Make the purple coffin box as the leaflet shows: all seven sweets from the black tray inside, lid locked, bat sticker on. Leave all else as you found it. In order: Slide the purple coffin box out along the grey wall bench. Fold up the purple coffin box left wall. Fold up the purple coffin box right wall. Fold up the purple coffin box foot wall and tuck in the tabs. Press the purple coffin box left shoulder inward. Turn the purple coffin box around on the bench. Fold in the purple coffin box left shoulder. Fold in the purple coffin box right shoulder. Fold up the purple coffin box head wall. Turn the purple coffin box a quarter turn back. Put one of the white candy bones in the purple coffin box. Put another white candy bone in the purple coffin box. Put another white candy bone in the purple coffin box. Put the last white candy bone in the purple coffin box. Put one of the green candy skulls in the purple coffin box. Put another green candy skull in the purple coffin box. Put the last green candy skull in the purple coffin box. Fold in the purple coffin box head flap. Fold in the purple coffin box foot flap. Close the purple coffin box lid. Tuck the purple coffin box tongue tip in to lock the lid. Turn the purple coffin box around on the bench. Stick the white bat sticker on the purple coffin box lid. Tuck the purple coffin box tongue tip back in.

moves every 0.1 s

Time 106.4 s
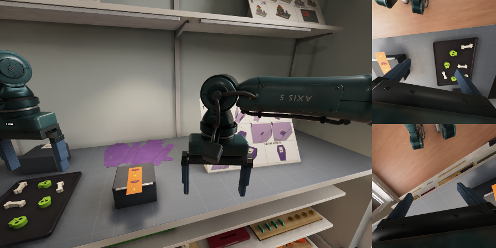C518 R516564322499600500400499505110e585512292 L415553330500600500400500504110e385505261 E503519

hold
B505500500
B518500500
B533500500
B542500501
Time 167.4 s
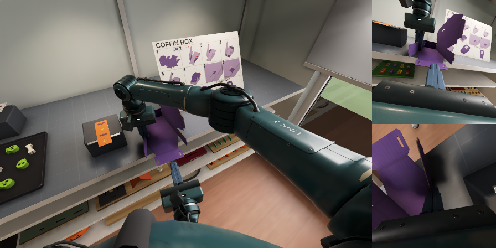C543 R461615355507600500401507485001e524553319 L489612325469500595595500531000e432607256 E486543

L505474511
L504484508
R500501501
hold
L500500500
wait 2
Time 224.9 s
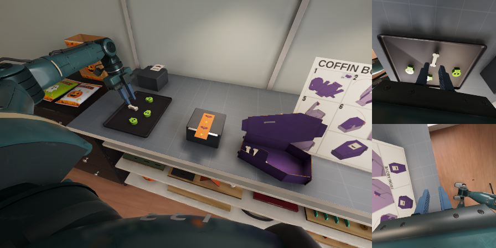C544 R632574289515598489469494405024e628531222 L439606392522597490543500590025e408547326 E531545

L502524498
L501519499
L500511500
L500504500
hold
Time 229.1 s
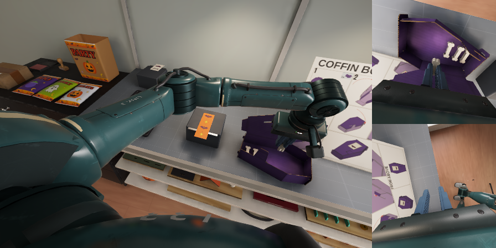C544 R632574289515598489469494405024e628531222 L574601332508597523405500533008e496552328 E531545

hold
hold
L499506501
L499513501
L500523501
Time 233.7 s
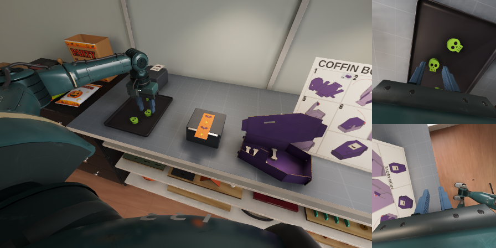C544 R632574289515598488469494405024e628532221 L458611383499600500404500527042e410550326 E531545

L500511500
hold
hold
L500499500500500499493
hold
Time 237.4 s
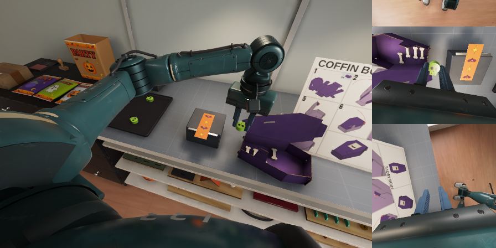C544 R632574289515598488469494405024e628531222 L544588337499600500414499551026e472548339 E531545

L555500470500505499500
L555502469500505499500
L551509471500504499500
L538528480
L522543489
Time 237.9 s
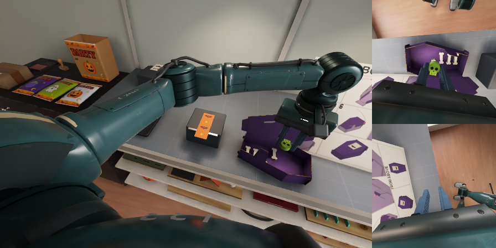C544 R632574289515598489469494405024e628531222 L571593322499600500418500557026e497548328 E531545

L508533496
L502513499
hold
hold
hold
hold
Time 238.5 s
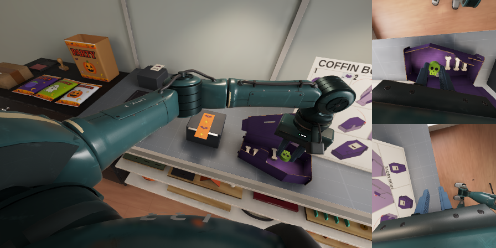C544 R632574289515598489469494405024e628531222 L574602321500600500418500557026e499552326 E531545

L500506499
L500513499
L500523499e500508498
L500529500e501511497
L500525500e501511497
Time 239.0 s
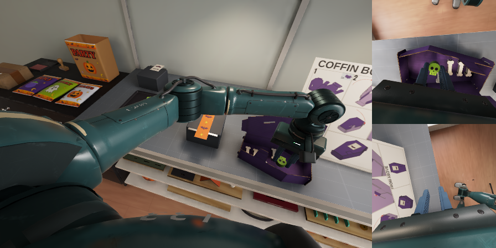C544 R632574289515598489469494405024e628532222 L574609321500600500418500557026e499556325 E531545

L500515500500501500510e500507498
L500506500
L500502500500500500500
hold
hold
hold
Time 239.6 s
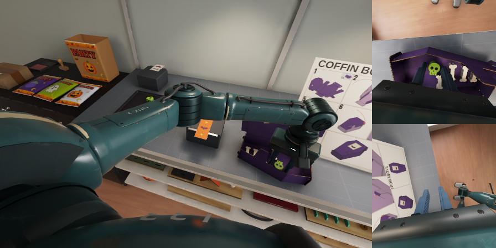C544 R632575289515598489469494405024e628532222 L573615321500600500418500558036e499558325 E531545

L495474502500500500509
L487450506
L470449514502499499500
L455462520503498498500e455483528
L446469524504497498500
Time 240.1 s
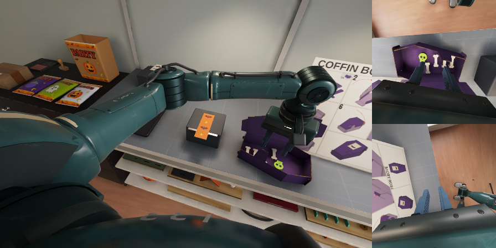C544 R632575289515598489469494405024e628532222 L562596326502600503418500557045e487550334 E531545

L444472525504497498500
L444475526504498498500
L444478528504498498500
L444484532504497499500
L445491536504497499500e441494501
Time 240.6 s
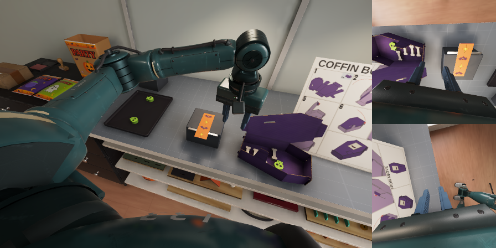C544 R632574289515598489469494405024e628531222 L536584338506599510415500553045e457546341 E531545

L445497539504497498500e439496496
L446499540504498498500e443496492
L447500540505498498500
L448499541505497498500
L448501540504497498500
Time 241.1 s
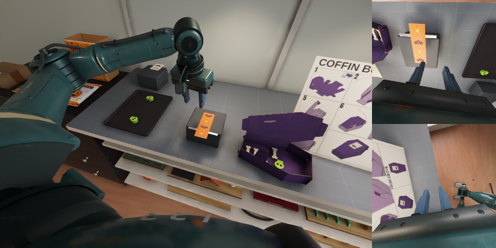C544 R632574289515598489469494405024e628531222 L503582361510598519413499549045e426544336 E531545

L449503542504497498500
L451508544505497498500
L454512545505497498500e472496483
L456516547505498498500e479497486
L458517548505498497500
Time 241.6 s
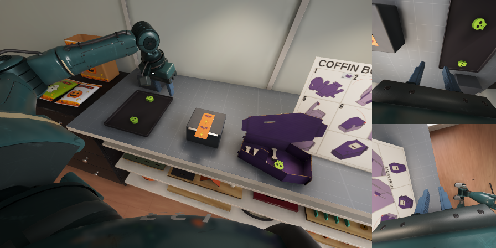C544 R632574289515598489469494405024e628531222 L477587385513595527410500545045e409543327 E531545

L458520548504497498500
L459521547504497498500
L465529540
L472535532
L485525518
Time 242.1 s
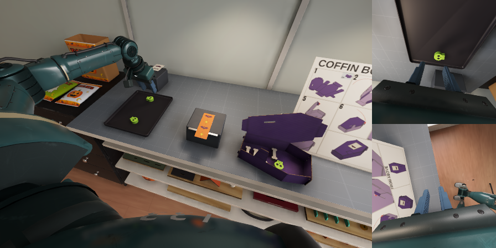C544 R632574289515598489469494405024e628531222 L457601407515594532409500542045e408547326 E531545

L496509506
hold
hold
L501501500
hold
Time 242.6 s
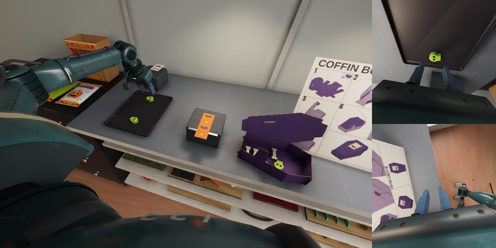C544 R632574289515598489469494405024e628531222 L455603408515593532409500542045e409548326 E531545

hold
hold
L501512500500501500503
L501523500500502500500
L500525500
L499519500
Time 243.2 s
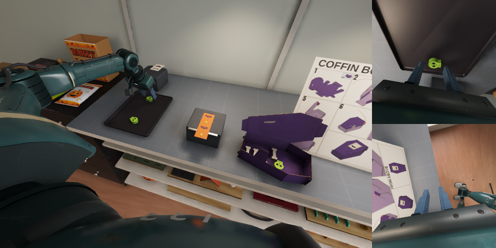C544 R632574289515598488469494405024e628531222 L456611408515593532410500543048e410550326 E531545

L500510500
L500503500
hold
L500500500500500500493
hold
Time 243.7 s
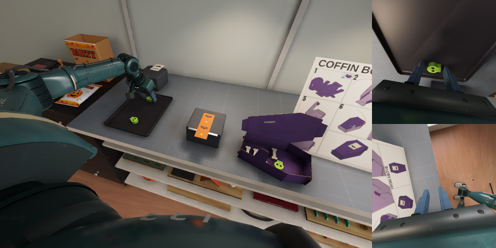C544 R632574289515598489469494405024e628531222 L456613408515593532410500543043e410551327 E531545

hold
L500500500500500500493
hold
L500500500500500500493
hold
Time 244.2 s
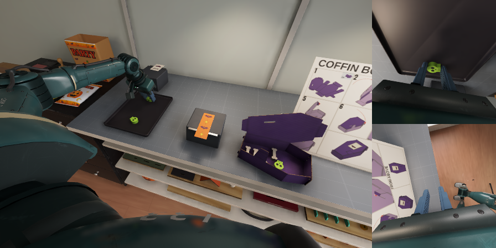C544 R632574289515598489469494405024e628531222 L456613408515593532410500543032e410551327 E531545

hold
hold
L500500500500500500493
L500500500500500500504
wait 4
L507479489
L514460477
L522459464
L529471454500499500500
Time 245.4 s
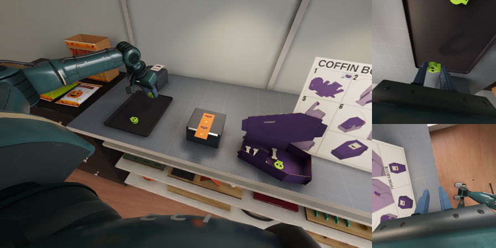C544 R632574289515598489469494405024e628531222 L463600397515593533410500543032e406547324 E531545

L533477449499498500500e490489493
L533478448
L534478448499499499500
L536481449499498499500
L541486453
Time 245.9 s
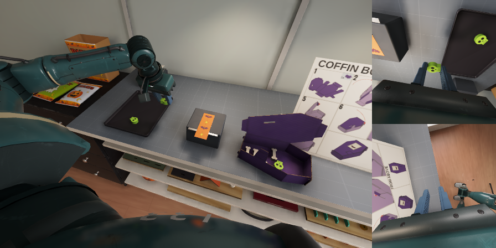C544 R632574289515598488469494405024e628532222 L482589371514593533408500540032e404544323 E531545

L547491457499499500500
L551496460500498500500
L553499462500498500500e548505527
L554500464
L553500465499499500500
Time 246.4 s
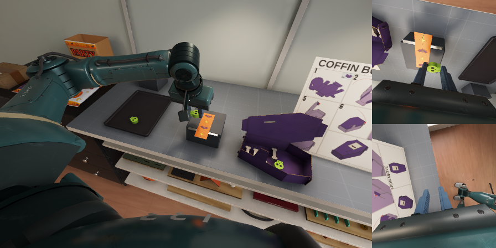C544 R632574289515598488469494405024e628531222 L510587350513593534407500537032e426547336 E531545

L554502467499498500500
L557504472
L560507481500499499500
L561510488500498499500e564504499
L562513492e561503494
